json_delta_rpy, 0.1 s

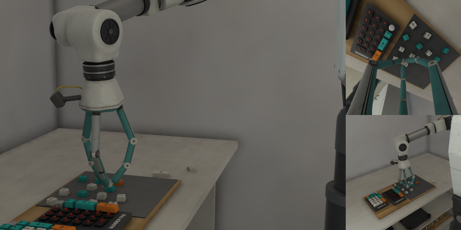R 470 -95 64, -3 -8 -100, 0 -100 8, 13, tips 0 -11 199, 13 7 199, -12 6 199. Base. Camera 138 891 399, 20 -96 -20, -98 -20 1

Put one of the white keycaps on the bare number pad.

{"arm": {"position": {"x": -7.1, "y": 22.9, "z": -0.7}, "rotation": {"roll": -0.6, "pitch": 0.1, "yaw": -0.7}, "grip": 0.00}}
